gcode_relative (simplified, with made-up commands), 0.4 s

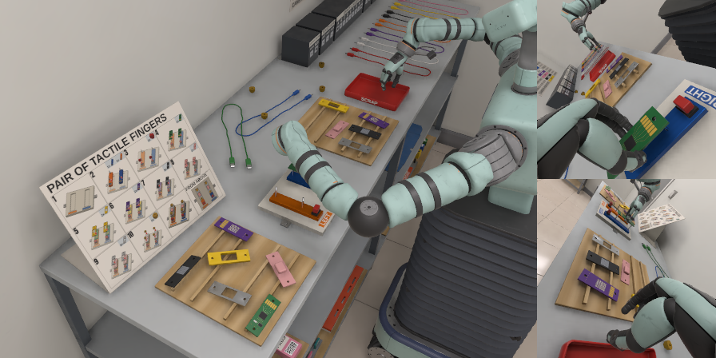R 449 -235 951, 0 0 -100, 50 86 0, 16, tips 13 19 105, 13 59 105, 6 37 62. L 512 256 916, 1 -1 -100, -1 100 -1, 29, tips 13 -19 104, 18 -61 105, 3 -61 105. Base. Camera 87 1226 1847, 36 -64 -68, -86 -50 1

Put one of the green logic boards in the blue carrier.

T1 G91 G1 X0.0 Y0.0 Z0.0 A0.0 B0.0 C0.0 S15.7
T2 G91 G1 X1.9 Y-0.2 Z-0.7 A0.0 B0.0 C0.0 S14.6
